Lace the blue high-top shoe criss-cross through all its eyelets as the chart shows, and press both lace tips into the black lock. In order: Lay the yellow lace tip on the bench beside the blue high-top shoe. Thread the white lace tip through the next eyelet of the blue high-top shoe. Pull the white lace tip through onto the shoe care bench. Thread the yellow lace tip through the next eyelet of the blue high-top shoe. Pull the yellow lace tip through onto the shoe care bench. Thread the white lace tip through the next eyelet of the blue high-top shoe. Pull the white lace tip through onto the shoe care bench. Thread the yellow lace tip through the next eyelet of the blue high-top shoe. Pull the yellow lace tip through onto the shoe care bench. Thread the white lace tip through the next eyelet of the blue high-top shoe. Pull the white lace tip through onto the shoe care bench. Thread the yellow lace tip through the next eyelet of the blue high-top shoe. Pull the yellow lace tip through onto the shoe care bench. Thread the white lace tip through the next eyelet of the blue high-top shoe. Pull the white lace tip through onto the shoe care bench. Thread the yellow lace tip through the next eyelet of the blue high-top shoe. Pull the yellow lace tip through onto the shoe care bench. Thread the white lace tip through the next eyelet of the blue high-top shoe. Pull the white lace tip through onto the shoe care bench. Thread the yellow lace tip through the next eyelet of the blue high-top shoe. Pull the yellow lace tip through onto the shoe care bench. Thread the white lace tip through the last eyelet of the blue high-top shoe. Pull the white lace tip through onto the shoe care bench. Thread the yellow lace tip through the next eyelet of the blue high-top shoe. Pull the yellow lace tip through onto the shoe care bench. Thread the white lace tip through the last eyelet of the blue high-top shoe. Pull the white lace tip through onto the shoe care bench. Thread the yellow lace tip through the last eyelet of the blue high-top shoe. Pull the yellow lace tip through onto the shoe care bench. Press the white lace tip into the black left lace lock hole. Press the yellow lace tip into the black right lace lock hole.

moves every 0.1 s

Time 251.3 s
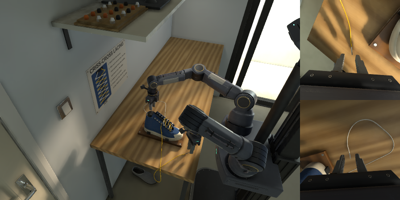C540 R508747512500600500554500584030e584679526 L564759427490596473484525595030e547649392

hold
hold
hold
hold
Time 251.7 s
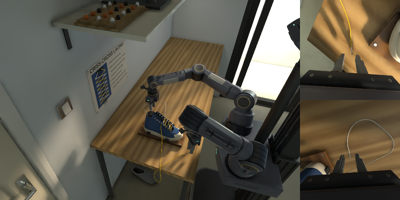C540 R508747512500600500554500584030e584679526 L564759427490596473484525595030e547649392

hold
hold
hold
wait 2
R501504498500499500494 L500497499
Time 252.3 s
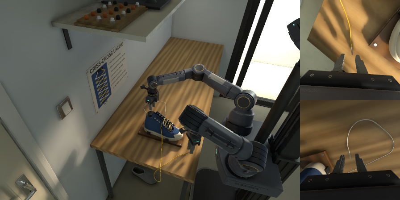C540 R508747512500600500554500584030e584679526 L564759427490596473484525595030e547649392

R502509497500498501500 L500493499
R504518496500497501500e501514504 L501486500
R506524496500496500500e502516504 L501481500
R506527494500495500494 L501476499
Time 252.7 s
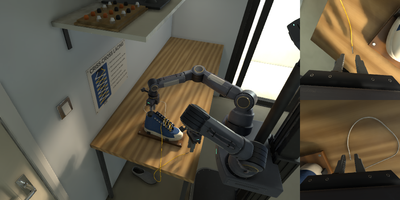C540 R509754511500600500550500587024e585684528 L564754427490596473484525595030e549646389

R504523495500496500500 L500473499
R503518496 L501474499e507487487
R502514498500499500500 L501478500e505490489
R501508499 L501484499e504493492
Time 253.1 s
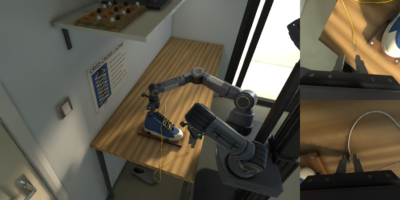C540 R510763509500600500547500588018e584687528 L564744427490596473484525595030e552640384

R501504499 L500490499e503496495
L500495499
R501500500
hold
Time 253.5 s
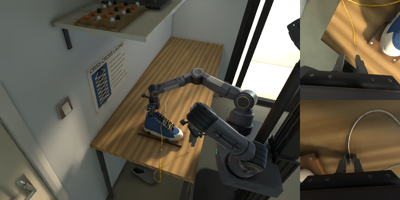C540 R510764509500600500547500588018e584688528 L564741427490596473484525595030e553639383

R501500500500500500494
hold
hold
hold
R500500499500500501496
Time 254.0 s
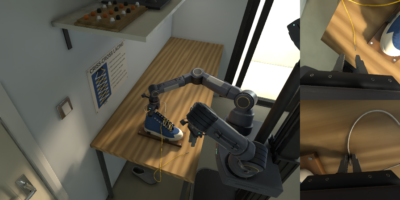C540 R510764510500600500547500588006e584688528 L564742427490596473484525595030e553639383

hold
R501500499500500500497
hold
hold
hold
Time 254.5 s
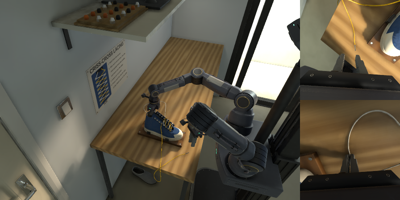C540 R510764510500600500547500588003e584688528 L564742427490596473484525595030e553639383

R501494498 L498499499501502500500
R501488498500500500504 L494498499501504499500
R501477498500501501500 L487498498502508498500
R502471497499503501500 L481497497503512497500
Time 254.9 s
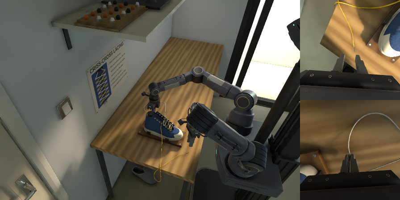C540 R510758509499600500547501588003e585685528 L560741427490596475492524597030e553639380

R505468495499507502500e506485505 L475496496504515496500
R508471492499511503500 L473496496505517496500
R510476490499515504500 L471496496505518496500
R512481489498517504500 L471496496505518496500e496509474
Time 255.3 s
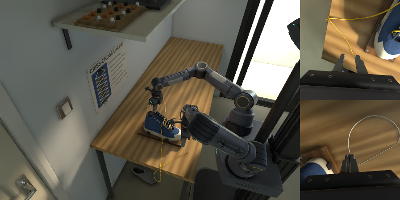C540 R513747506494600499562504579003e589678531 L549740426491598484517517597030e551640370

R513483488497518504500 L471496496505518495500
R512484487497518505500 L471496496505518495500
R512484487498519505500e513487507 L471495497505518496500
R512484488498518504500 L472495497505518496500
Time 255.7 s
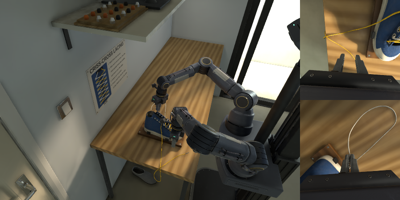C540 R518741501487599498579511560003e595671534 L537738425495600493542508591030e550644360

R512484488498518504500 L473496497505517497500
R512484488498519505500 L474496497505517498512
R513484488498518505500 L479496499506517500500e496512486
R513484489498518505500 L482496502507517503500e497511486
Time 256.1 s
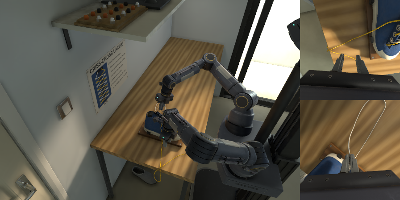C540 R522734496480598500591519537003e600664535 L526736424497600502563500578040e549648354

R512484489498518504500 L488496504507516506500
R512484489498519504500e509486499 L491496506508515508500
R513484488498519505500 L493496507509515508500
R513484489498518505500 L494497507509514509500
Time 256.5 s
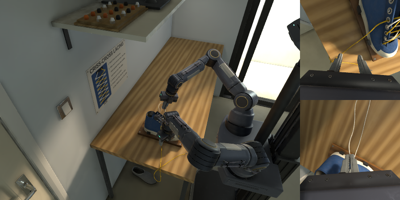C540 R527728492474596503596525511003e604657535 L522735427489598515578499563042e549650348

R512483489498518505500 L494496507510514509500
R512483489498518504500 L494496507510515509500
R513484488498518504500e506484494 L494495507510515509500
R512485488498518505500 L495495508509514509500
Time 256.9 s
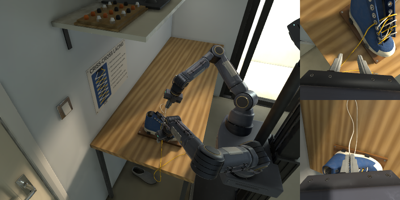C540 R532722487469595508594531486003e608649532 L520734430481593532589503545042e551651342

R509487487498517505500 L495496508509514509500
R506490484498515504500 L495496508510515509500e501516482
R499496479499511502500 L495495507510515509500e501519481
R492501474499507501500 L495495507510514509500e500520482
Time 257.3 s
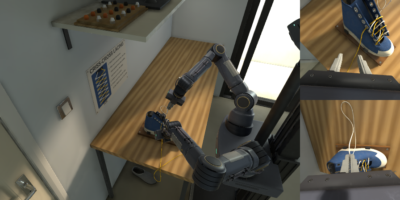C540 R532719480467594512588535468003e606645528 L517732433478585548596509526042e552656335

R486506472500503501500 L495495507509514509500e500520484
R483509472500501501500 L496496507509514509500e499524484
R485510476 L496496507509514509500
R487508480 L496495508510515509500
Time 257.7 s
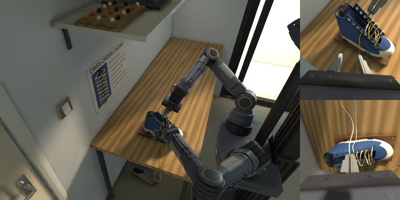C540 R526723469467593513587536466003e595648521 L515730436480575563598519508042e552665328

R492505488 L497494508510515509500
R496502494 L497494507510514509500
R499501498 L497495507509514509500
L497495507509514509500
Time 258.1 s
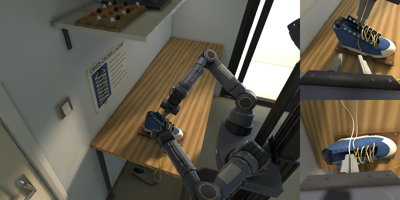C540 R524724467466593513587536466003e591650518 L514729439486564576595531492042e551680323

L497495507509514509500
L497495507510515509500
L498495507510515509500
L498495507509514509500
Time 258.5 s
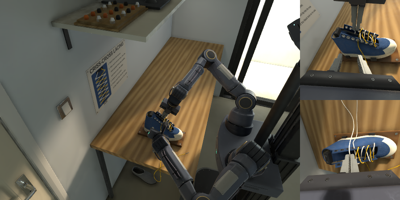C540 R523724467466593513587536467003e591650518 L512727442495551586587545478042e551699322

L499496508508513509500
L500499510507512508500
L502503511506509505500
L504505512504506504500e497521512
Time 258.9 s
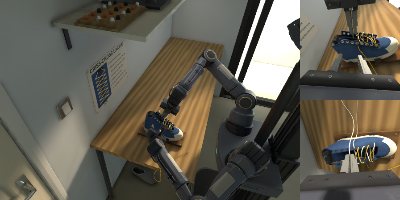C540 R524724467466593513587536467003e591650518 L512727446504543590578555470042e551711327

L505505511502503502500
L504504509
L502502504
hold
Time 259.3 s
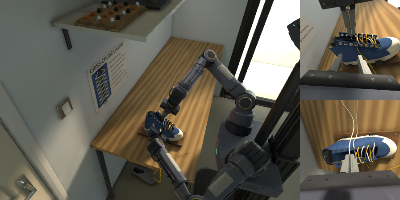C540 R524724467466593513587536467003e591650518 L513729449505542591577556470042e550715329

L501500500
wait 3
R502500501
L501499501
hold
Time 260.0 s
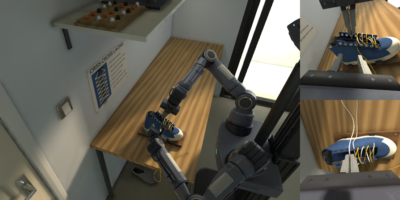C540 R524724467466593513587536467003e591650519 L513729449505542591577556470042e550715329

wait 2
R500500501 L501499500500500500494
R499502501
R498504501
R497506501
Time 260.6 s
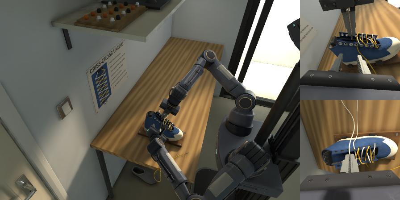C540 R523725467466593513587536467003e591650518 L513729449505542591577556470036e550715329

R496507502 L502500500500500500494
R496506502
R497504501e496508502 L501499500500500500494
R498503501 L501499501
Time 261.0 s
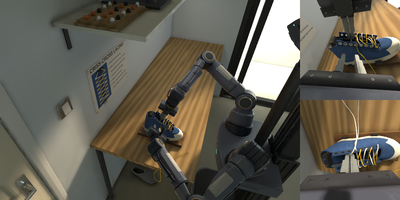C540 R521728468466593513587536467003e589652519 L513729449505542591577556470024e550715329

L503499504500500501494
L505499508
R501499499 L507499513500500500495
R500499497 L508499517
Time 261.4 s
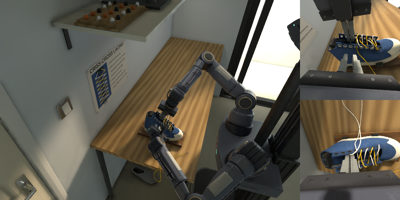C540 R521728468466593513587536467003e589653519 L514729452505542591577556470013e549714330

R499499495 L508499516
R499499493 L506499513
R499499492 L505499509
R498500493 L503499506
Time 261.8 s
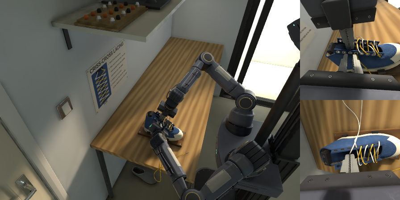C540 R520728465466593513587536467003e587653517 L516729457505542591577556470013e546713333

R499500494 L502499503
R499499496
R500499498
hold
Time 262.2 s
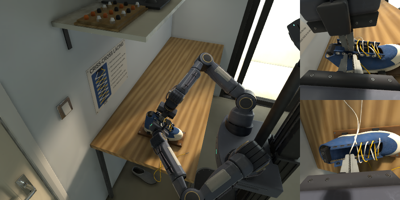C540 R519728463466593513587536466003e586654515 L517729458505542591577556470013e546712334

hold
L501499500500499500495
hold
hold
L501500500500500500497
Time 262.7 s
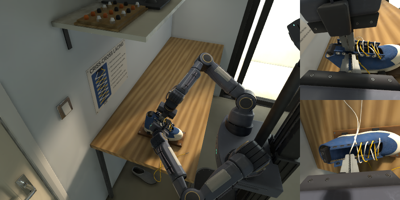C540 R519728463466593513587536467003e586654515 L517729458505542591578556470007e546712334

hold
hold
hold
L501499500500500501497
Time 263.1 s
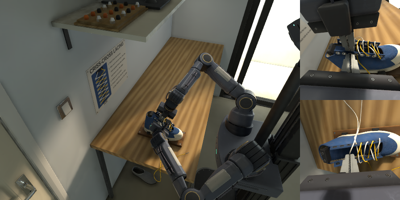C540 R519728463466593513587536467003e586654515 L517729458505541591578556471002e546712334

hold
hold
R501499500500500500510 L501500500500501500504
hold
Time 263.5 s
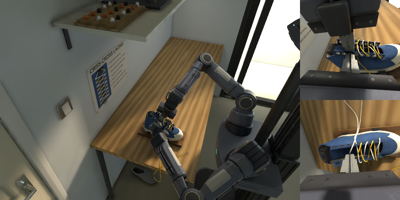C540 R519728463466593513587536467003e586654515 L517729458505541591577556470002e546712334

hold
hold
hold
hold
R502499502 L501499499
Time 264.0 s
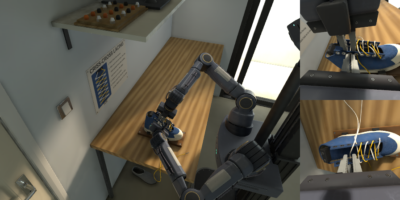C540 R519728463466593513587536467013e586654515 L517729458505541591577556470002e546713334

R504498504 L500499497
R505497507 L498498492
R507496509 L496497486499499500500e505502493
R507497509 L493494480497498500500
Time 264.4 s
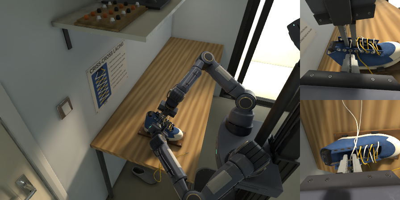C540 R521727466466593513587536467013e588653517 L515728454504542591577556470002e547713332

R506497509 L490488474494497501500
R504498506 L486480467490496502500
R503498502 L484472463487494503500
L483467460485492503500e506448484
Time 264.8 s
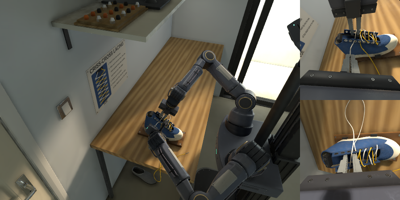C540 R522727468466593513587536467013e590651519 L509720440497555584578554468002e549700325

L482464458484492503500
L481463457483492503500
L482464457483492503500
L482463457483492503500
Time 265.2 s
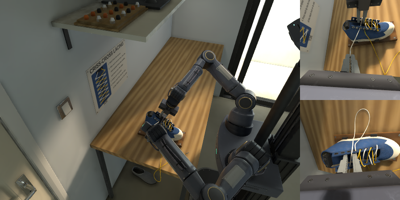C540 R522727468466593513587536467013e590651519 L501705422485572567580549465002e554678320

L482464457483492503500e511458503
L481462457482491503500
L482463457482491503500
L482462457483492503500
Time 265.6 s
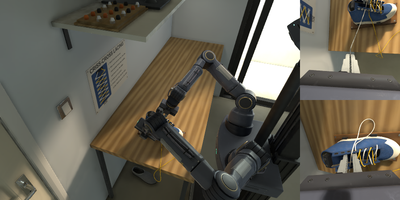C540 R522727468466593513587536467013e590651519 L493690404475585546582544463002e559660322

L483464457484492503500
L483464457483492503500e506473515
L483464457483492503500e502477518
L482463457483492504500e501479519
